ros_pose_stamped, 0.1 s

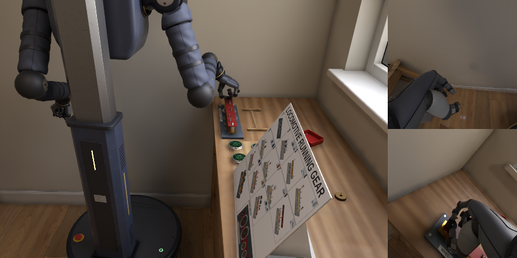R 369 -422 811, 0 0 -100, 38 -92 0, 7, tips 14 32 107, 22 64 109, 6 45 70, -10 41 62, -21 40 56. L 204 317 706, 0 0 -100, -70 -72 0, 10, tips 15 -29 124, 15 -64 126, 6 -44 74, -10 -40 66, -22 -39 59. Base. Camera -1017 -492 1418, 86 14 -49, 17 -99 1
right_pose: {position: {x: 0.3692, y: -0.4218, z: 0.8106}, orientation: {x: -0.981, y: -0.195, z: 0.000, w: 0.002}}
right_gripper: {position: 0.0075}
right_thumb: {thumb_x: 0.0137, thumb_y: 0.0322, thumb_z: 0.1070}
right_index: {index_x: 0.0222, index_y: 0.0644, index_z: 0.1088}
right_middle: {middle_x: 0.0062, middle_y: 0.0449, middle_z: 0.0698}
right_ring: {ring_x: -0.0101, ring_y: 0.0410, ring_z: 0.0625}
right_little: {little_x: -0.0214, little_y: 0.0400, little_z: 0.0562}
left_pose: {position: {x: 0.2035, y: 0.3172, z: 0.7063}, orientation: {x: 0.926, y: -0.377, z: 0.000, w: 0.002}}
left_gripper: {position: 0.0100}
left_thumb: {thumb_x: 0.0148, thumb_y: -0.0290, thumb_z: 0.1241}
left_index: {index_x: 0.0150, index_y: -0.0642, index_z: 0.1256}
left_middle: {middle_x: 0.0060, middle_y: -0.0437, middle_z: 0.0745}
left_ring: {ring_x: -0.0100, ring_y: -0.0403, ring_z: 0.0660}
left_little: {little_x: -0.0216, little_y: -0.0388, little_z: 0.0595}
base: {forward: 0.0000, left: 0.0000, turn_left: 0.000}

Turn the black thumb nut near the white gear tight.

right_pose: {position: {x: 0.3694, y: -0.4218, z: 0.8097}, orientation: {x: -0.981, y: -0.194, z: 0.000, w: 0.002}}
right_gripper: {position: 0.0000}
right_thumb: {thumb_x: 0.0201, thumb_y: 0.0377, thumb_z: 0.1030}
right_index: {index_x: 0.0193, index_y: 0.0564, index_z: 0.1047}
right_middle: {middle_x: 0.0062, middle_y: 0.0449, middle_z: 0.0699}
right_ring: {ring_x: -0.0102, ring_y: 0.0410, ring_z: 0.0621}
right_little: {little_x: -0.0210, little_y: 0.0400, little_z: 0.0563}
left_pose: {position: {x: 0.2036, y: 0.3170, z: 0.7066}, orientation: {x: 0.926, y: -0.377, z: 0.000, w: 0.002}}
left_thumb: {thumb_x: 0.0148, thumb_y: -0.0285, thumb_z: 0.1242}
left_index: {index_x: 0.0152, index_y: -0.0639, index_z: 0.1247}
left_middle: {middle_x: 0.0059, middle_y: -0.0437, middle_z: 0.0737}
left_ring: {ring_x: -0.0100, ring_y: -0.0403, ring_z: 0.0661}
left_little: {little_x: -0.0213, little_y: -0.0391, little_z: 0.0590}
